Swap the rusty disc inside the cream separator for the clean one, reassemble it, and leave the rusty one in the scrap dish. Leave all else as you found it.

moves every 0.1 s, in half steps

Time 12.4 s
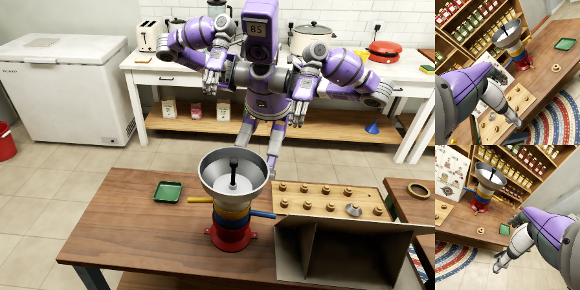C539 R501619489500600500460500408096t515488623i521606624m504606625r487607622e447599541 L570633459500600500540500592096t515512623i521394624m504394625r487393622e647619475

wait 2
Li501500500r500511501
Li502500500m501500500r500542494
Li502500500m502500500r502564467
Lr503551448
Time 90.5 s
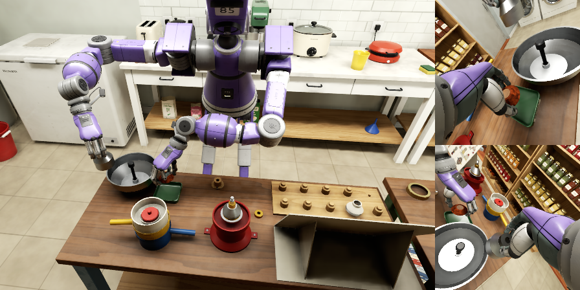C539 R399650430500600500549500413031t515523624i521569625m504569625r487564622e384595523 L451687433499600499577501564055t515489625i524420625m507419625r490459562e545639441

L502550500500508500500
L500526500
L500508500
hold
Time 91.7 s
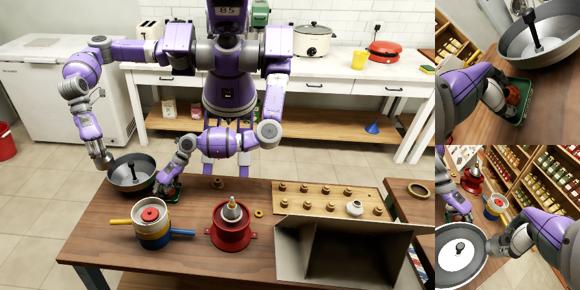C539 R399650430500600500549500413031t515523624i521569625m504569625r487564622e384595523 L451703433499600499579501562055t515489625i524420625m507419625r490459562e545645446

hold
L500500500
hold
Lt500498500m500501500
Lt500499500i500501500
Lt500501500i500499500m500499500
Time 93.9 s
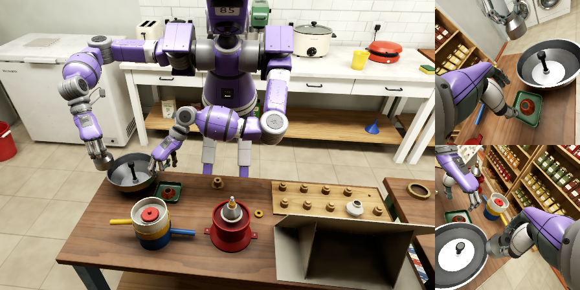C539 R399650430500600500549500413031t515523624i522569625m504569625r487564622e384595523 L451671432499600499579501562064t514493625i524414626m507414625r490460566e546631437

L539412490e527458478
L563428486500496500500e551466481
L585454481500494498500e573478488
L597478476500494498500e590490497
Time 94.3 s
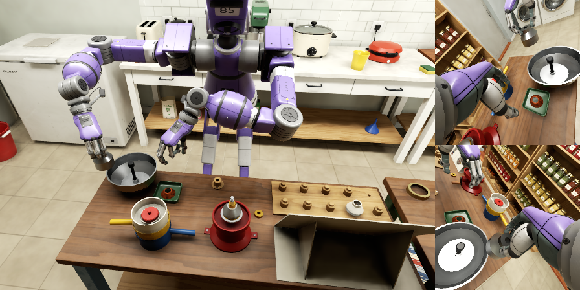C539 R399650430500600500549500413031t515523624i522569625m504569625r487564622e384595523 L464655429499600499577501564064t514493625i524414626m507414625r490460566e557624433

L601492476502494500500e598496504
L601500476502494500500
L603502476502494498500
L605500474500494498500
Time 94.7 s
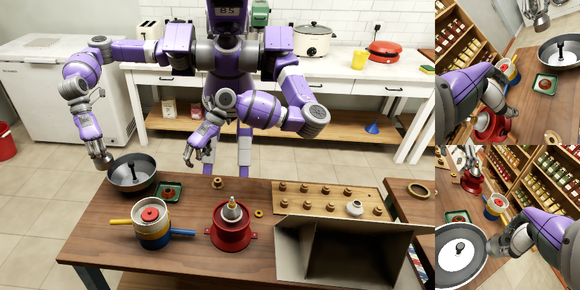C539 R399650430500600500549500413031t515523624i522569625m504569625r487564622e384595523 L487654424499600500574501568064t514493625i524414626m507414625r490460566e579623435

L601500476500494500500
L603500476502494500500e599482542
L601500476502494498500e593476546
L603500476500494498500e589476555
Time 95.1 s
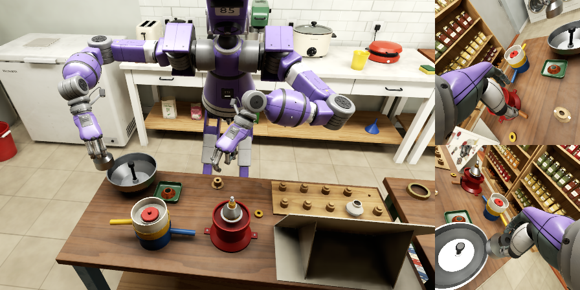C539 R399650430500600500549500413031t515523624i522569625m504569625r487564622e384595523 L509654419499600500570500571064t514493625i524414626m507414625r490460566e601620445

L605502476500494500500
L603502476500494500500
L603504478500492498500
L603510480500490498500
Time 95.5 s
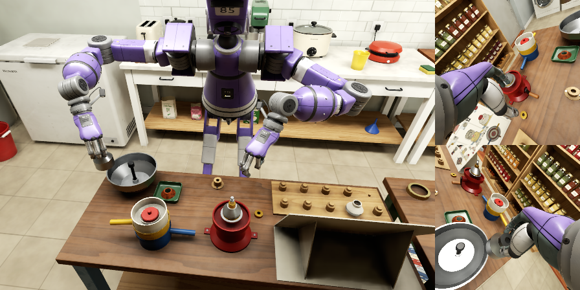C539 R399650430500600500549500413031t515523624i522569625m504569625r487564622e384595523 L532655414500600500567500575064t514493625i524414626m507414625r490460566e618615459

L601514482500488500500
L601518486500486500500
L602522490500484500500
L600526492500484500500
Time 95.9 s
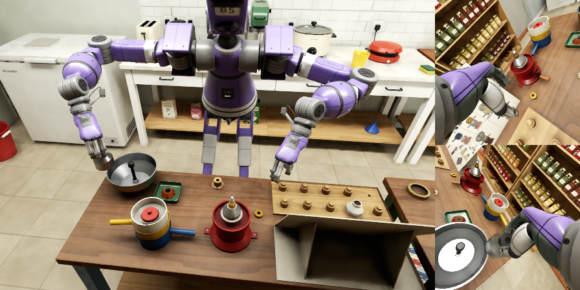C539 R399650430500600500549500413031t515523624i522569625m504569625r487564622e384595523 L555658410500600500559501581064t514493625i524414626m507414625r490460566e629609475

L602532494500482500500
L602534496500480500500
L600532498500480500500
L600532496500480500500
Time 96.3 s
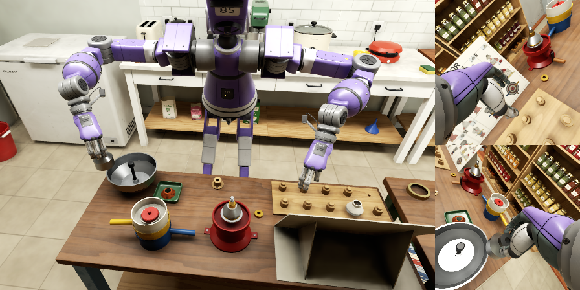C539 R399650430500600500549500413031t515523624i522569625m504569625r487564622e384595523 L577665409499600500546501589064t514493625i524414626m507414625r490460566e634602488

L600534496500480500500
L602536496500480498500
L600534496500480498500
L600534496498480500500
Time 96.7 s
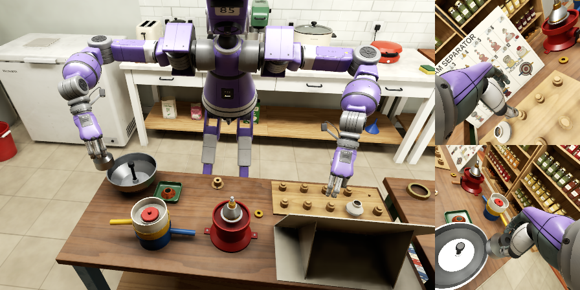C539 R399650430500600500549500413031t515523624i522569625m504569625r487564622e384595523 L599673408500600500533501595064t514493625i524414626m507414625r490460566e636597494

L600532496498480500500
L598534498500482500500
L588544499500484500500
L570552498500486498500
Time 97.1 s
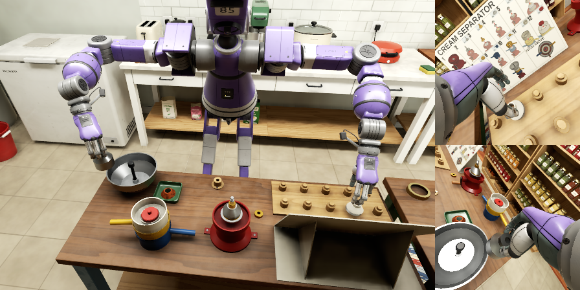C539 R399650430500600500549500413031t515523624i522569625m504569625r487564622e384595523 L618680408499600499521501598064t514493625i524414626m507414625r490460566e636597495

L538550498500492498500
L512542499
L502526500
hold
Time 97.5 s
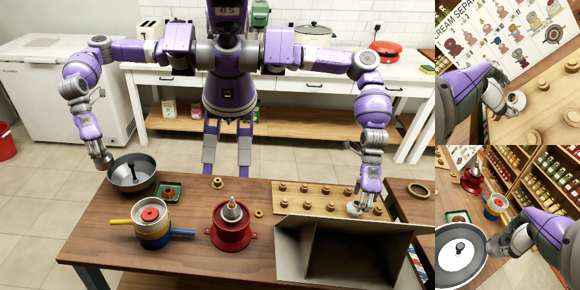C539 R399650430500600500549500413031t515523624i522569625m504569625r487564622e384595523 L625690408500600499516501599064t514493625i524414626m507414625r490460566e635601493

hold
hold
L500516500
L500532502
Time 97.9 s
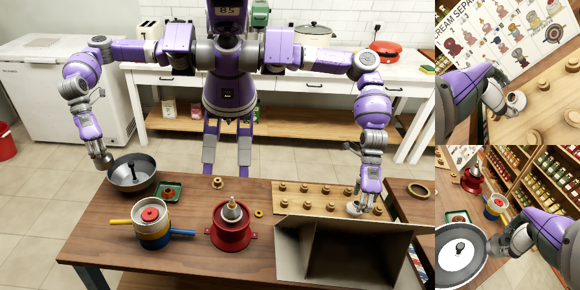C539 R399650430500600500549500413031t515523624i522569625m504569625r487564622e384595523 L625690407500600498516502599064t514493625i524414626m507414625r490460566e635601492

L498536502
L498532502
L500524500
L500522500
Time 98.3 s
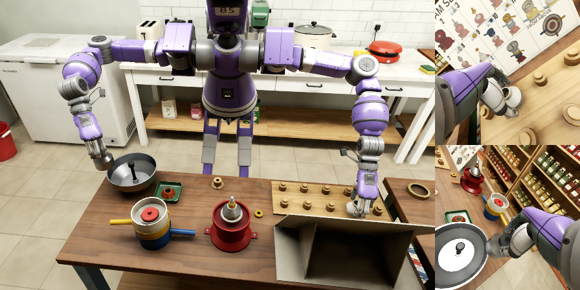C539 R399650430500600500549500413031t515523624i522569625m504569625r487564622e384595523 L625698408500600499516501599064t514493625i524414626m507414625r490460566e635605490

L502520500
Rt502515497 L500518500
L500512500
hold
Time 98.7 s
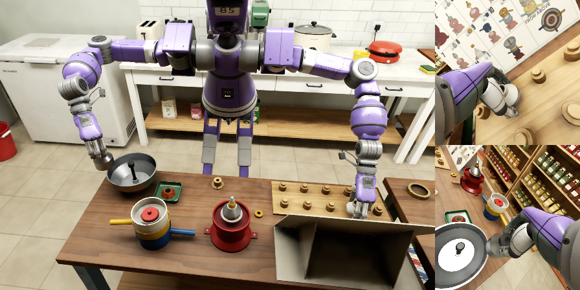C539 R399650430500600500549500413031t515523624i522569625m504569625r487564622e384595523 L625702408500600499516501599064t514493625i524414626m507414625r490460566e634607489

hold
hold
Lt501496500i500505500m500505500
hold
Lm500505500
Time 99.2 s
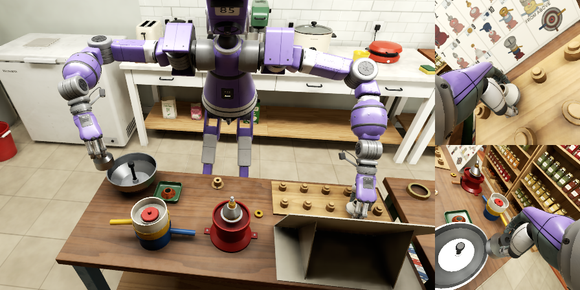C539 R399650430500600500549500413031t515523624i522569625m504569625r487564622e384595523 L625702408500600499516501599058t515490625i524417626m507417625r490460566e634607489

Lt500497500i500502500
Li500502500r500500499
Lr500500498
Lt500497500i500502500m500502500r500500497
hold
Lr500499498
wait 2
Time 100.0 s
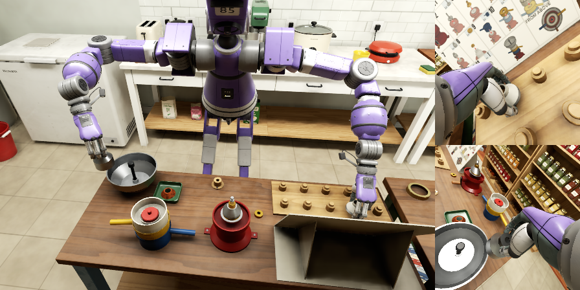C539 R399650430500600500549500413031t515523624i522569625m504569625r487564622e384595523 L625702408500600499516501599055t515489625i524419626m507420625r490459562e634607489

L500492500r500500499
L500486500
L500488500
hold
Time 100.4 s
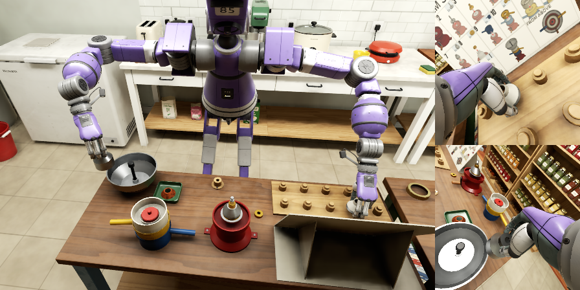C539 R399650430500600500549500413031t515523624i522569625m504569625r487564622e384595523 L625700408500600499516501599055t515489625i524419626m507420625r490459561e634606490

hold
hold
L498480500
L498458500
